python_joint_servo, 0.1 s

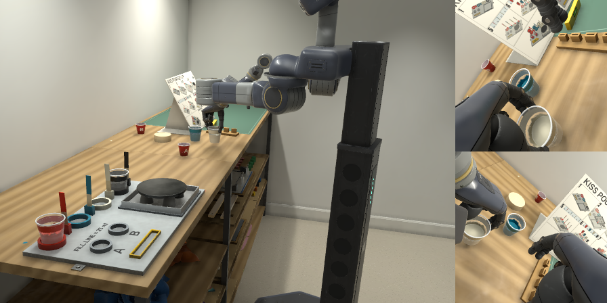R joints 76 86 -77 96 86 -67 3, 508 -345 172, -1 0 -100, 96 29 -1, 84, tips 15 -3 124, 24 96 126, 7 96 125, -10 40 66, -21 39 60. L joints -16 85 -91 57 55 -65 61, 547 -202 85, 0 0 -100, -94 35 0, 51, tips 16 -10 124, 24 -77 125, 6 -76 125, -10 -41 62, -21 -40 56. Torso joints 575. Base. Camera -354 1399 538, 44 -85 -29, -88 -47 4
right.servo_j([1.327, 1.503, -1.339, 1.679, 1.497, -1.168, 0.050])
right.gripper.move(0.084)
right.move_thumb(0.015, -0.003, 0.124)
right.move_index(0.024, 0.096, 0.126)
right.move_middle(0.007, 0.096, 0.125)
right.move_ring(-0.010, 0.040, 0.066)
right.move_little(-0.021, 0.039, 0.060)
left.servo_j([-0.276, 1.487, -1.590, 0.994, 0.954, -1.137, 1.058])
left.gripper.move(0.051)
left.move_thumb(0.016, -0.010, 0.124)
left.move_index(0.024, -0.077, 0.125)
left.move_middle(0.006, -0.076, 0.125)
left.move_ring(-0.010, -0.041, 0.062)
left.move_little(-0.021, -0.040, 0.056)
torso.move(0.575)
base.move(0.000, 0.000, 0.000)

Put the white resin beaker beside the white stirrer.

right.servo_j([1.165, 1.523, -1.355, 1.573, 1.449, -1.146, 0.115])
right.move_ring(-0.010, 0.041, 0.066)
left.servo_j([-0.105, 1.528, -1.576, 1.222, 0.971, -1.202, 1.082])
left.gripper.move(0.036)
left.move_thumb(0.015, -0.021, 0.123)
left.move_index(0.023, -0.071, 0.125)
left.move_middle(0.006, -0.069, 0.123)
left.move_ring(-0.010, -0.041, 0.059)
left.move_little(-0.021, -0.040, 0.054)
